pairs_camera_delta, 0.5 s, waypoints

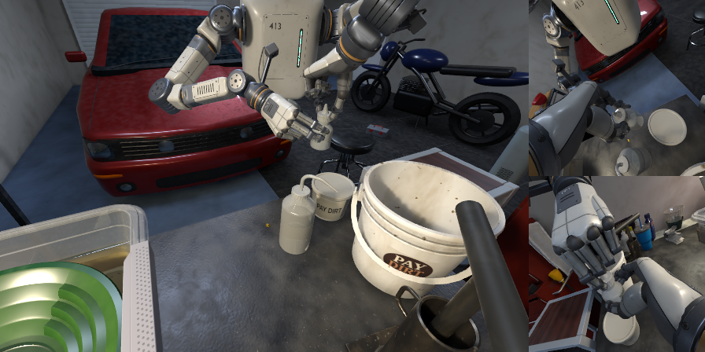R 127 -110 554, 88 38 29, 5 53 -84, 37, tips 15 20 124, 24 71 125, 6 72 125, -10 43 56, -22 42 51. L 137 -145 527, 1 79 61, 48 54 -70, 17, tips 17 -25 124, 15 -69 125, 6 -45 64, -10 -42 57, -22 -41 52. Camera 497, 2 -82 -58

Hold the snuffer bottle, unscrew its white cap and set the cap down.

R: position x=+0 y=+0 z=+0 grip=-15 thumb thumb_x=+2 thumb_y=+22 thumb_z=-5 index index_x=-2 index_y=-10 index_z=-2 middle middle_x=+0 middle_y=-11 middle_z=-3 ring ring_x=+0 ring_y=+0 ring_z=+0 little little_x=+0 little_y=+0 little_z=+0 | L: position x=+1 y=-16 z=-11 rotation rx=-1.3 ry=+2.6 rz=+1.7 grip=-15 thumb thumb_x=-1 thumb_y=-6 thumb_z=-1 index index_x=+1 index_y=+6 index_z=-1 middle middle_x=+0 middle_y=+0 middle_z=+0 ring ring_x=+0 ring_y=+0 ring_z=+0 little little_x=+1 little_y=+0 little_z=+1
